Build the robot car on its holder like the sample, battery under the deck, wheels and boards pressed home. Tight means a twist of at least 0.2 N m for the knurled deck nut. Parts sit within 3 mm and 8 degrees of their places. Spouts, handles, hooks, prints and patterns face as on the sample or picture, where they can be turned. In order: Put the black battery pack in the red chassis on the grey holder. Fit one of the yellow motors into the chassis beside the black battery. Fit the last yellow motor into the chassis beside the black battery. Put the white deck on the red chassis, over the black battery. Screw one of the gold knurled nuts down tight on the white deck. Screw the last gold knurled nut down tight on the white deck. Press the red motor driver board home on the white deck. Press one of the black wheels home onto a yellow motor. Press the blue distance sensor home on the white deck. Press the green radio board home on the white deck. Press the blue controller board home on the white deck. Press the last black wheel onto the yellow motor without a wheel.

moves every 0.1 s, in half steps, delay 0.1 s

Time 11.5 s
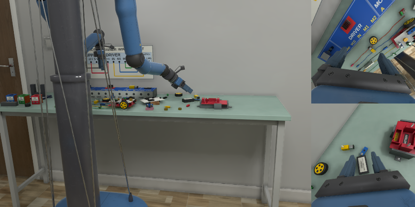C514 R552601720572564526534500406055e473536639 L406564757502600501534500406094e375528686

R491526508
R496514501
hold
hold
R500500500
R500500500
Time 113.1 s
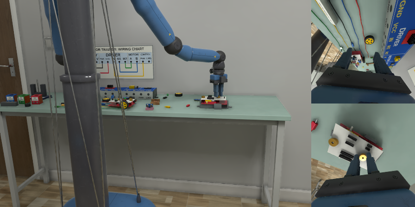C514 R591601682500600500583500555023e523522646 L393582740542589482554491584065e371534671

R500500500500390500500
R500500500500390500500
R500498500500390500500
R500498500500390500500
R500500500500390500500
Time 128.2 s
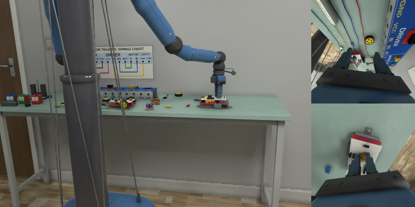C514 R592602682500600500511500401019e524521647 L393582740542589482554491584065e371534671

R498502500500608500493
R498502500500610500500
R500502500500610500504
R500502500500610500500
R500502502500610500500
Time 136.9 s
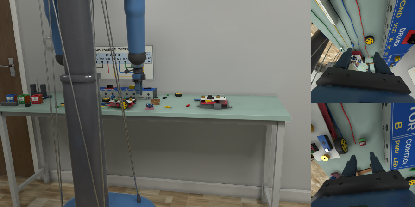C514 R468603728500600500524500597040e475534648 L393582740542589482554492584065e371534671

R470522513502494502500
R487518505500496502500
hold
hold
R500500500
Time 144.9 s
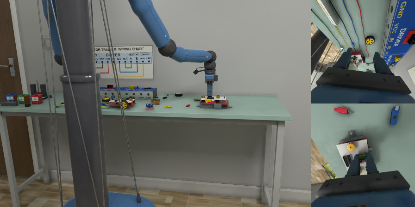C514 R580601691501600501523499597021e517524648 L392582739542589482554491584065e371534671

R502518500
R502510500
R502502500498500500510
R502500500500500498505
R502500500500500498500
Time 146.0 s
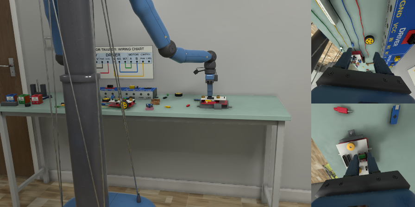C514 R581601691501600500523500597026e515525648 L393582740542589482554491584065e371534671

R498476500500500500540
R488474502500500502540
R475476505501500504540
R450482513501500506540
R425488520502502510540
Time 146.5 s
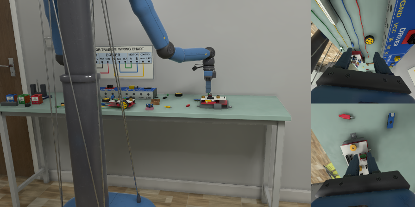C514 R575595693498600501523500597038e511528646 L393582740542589482554492584065e371534671

R405492526502502512534
R396494530503502514500
R394496531503502516500
R394498531503502516500
R394500529505502515500
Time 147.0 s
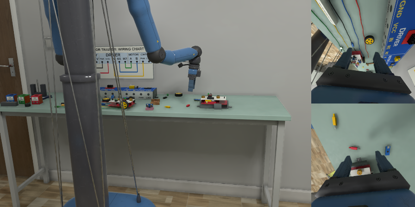C514 R550594700487599503525500597072e501532644 L393582740542589482554492584065e371534671

R396500528505502515500
R394498531503502516500
R392500531503502516500
R394502531505502513500
R396502530505502513500
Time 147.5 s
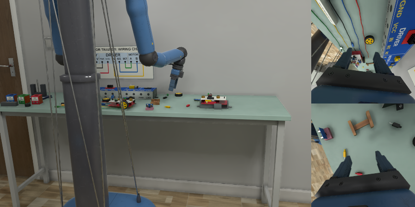C514 R521594709475596507527500596072e490535640 L393582740542589482554492584065e371534671

R394500531505502515500
R394502531505502515500
R396502530503504516500
R394502531503504516500
R394504533505502515500
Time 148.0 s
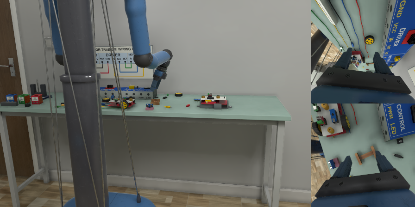C514 R492594717462592511529500596072e484536637 L393582740542589482554492584065e371534671

R394504533505502515500
R394504531505502515500
R394506531507502515500
R396506532507502515500
R396506532505502515500
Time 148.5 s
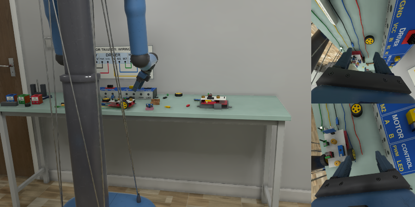C514 R462596725451586516531500595072e480537637 L393582740542589482554492584065e371534671

R397508534505504513500
R397510534505504513500
R396512532505502515500
R396512532505502515500
R400516531507502513500
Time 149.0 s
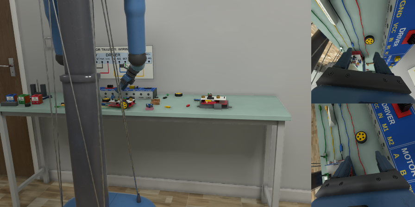C514 R431599735440577520533501595072e475535645 L393582740542589482554492584065e371534671

R408518530507502513500
R425522524504502511500
R443524520504502507500
R466522513503502503500
R485516505
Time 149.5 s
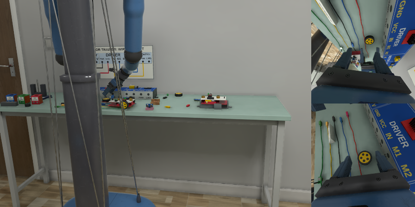C514 R413604740434571524534500594072e469532654 L392582740542589482554492584065e371534671

R496508501
hold
hold
hold
R500500500500500502500
hold
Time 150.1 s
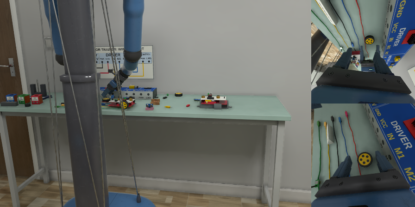C514 R412606741434571524534500594072e468531656 L393582740542589482554491584065e371534671

R500500500500500500500
hold
R500502500
R498510502
R495522505
R493528506
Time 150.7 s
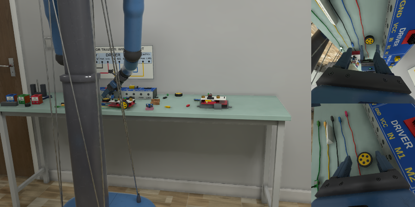C514 R412607741434571524534500594072e468531657 L393582740542589482554491584065e371534671

R493530504
R493526504
R494518501
R498508500
R500502500
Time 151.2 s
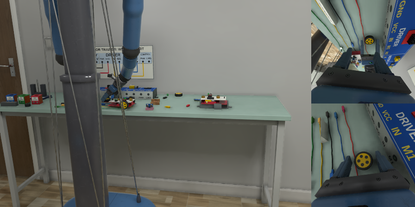C514 R410614742433571524534500594072e466527664 L393582740542589482554492584065e371534671

hold
R500500498500500500460
R500500500500500500460
R500502500500500500460
hold
R502500500500500500460
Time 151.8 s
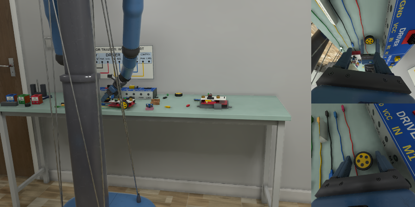C514 R410615742434571524534500594066e465526665 L393582740542589482554491584065e371534671

R502498500500500500460
R500498500500500500490
R500500500500500500490
R500500498500500500490
hold
hold
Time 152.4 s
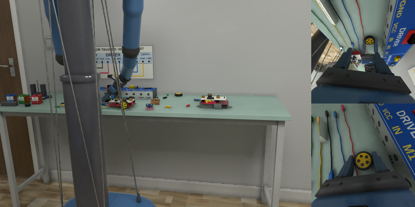C514 R410615742434571524534500594053e466526665 L393582740542589482554491584065e371534671

hold
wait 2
R500488500
R500474502
R506450501502498500500
R515428501503498497500
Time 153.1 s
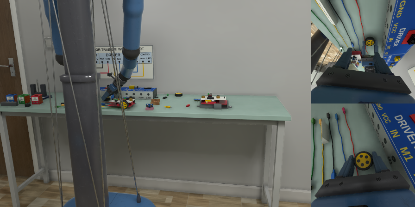C514 R410609742434571524534500594053e467529660 L393582740542589482554492584065e371534671

R533414501509496494500
R552412503514492491500
R571422505517488486500
R583436505521484481500
R595450502523484481500
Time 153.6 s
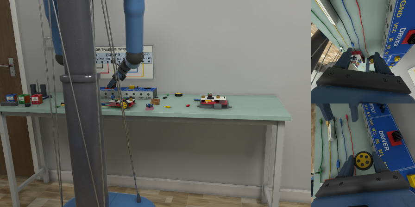C514 R424589743439574528527486595053e472534649 L393582740542589482554491584065e371534671

R600462499524482479500
R601472495524482477500
R600480491524482477500
R599486487524482477500
R601490483521482475500
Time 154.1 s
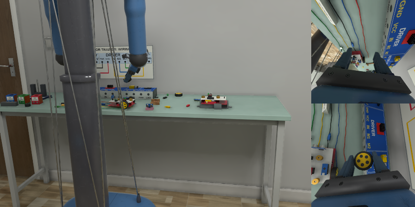C514 R453580741450578537503459591053e478536639 L393582740542589482554491584065e371534671

R600494479521480475500
R599498475521480475500
R598502471519482475500
R597504467519482473500
R596506463519480473500
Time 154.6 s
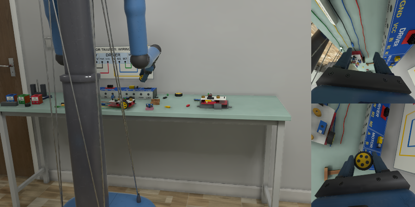C514 R478579734460581544479446582053e480537633 L393582740542589482554491584065e371534671

R598508459518480472500
R597510455518482472500
R596514451517482472500
R595514447517480472500
R592516444515480472500
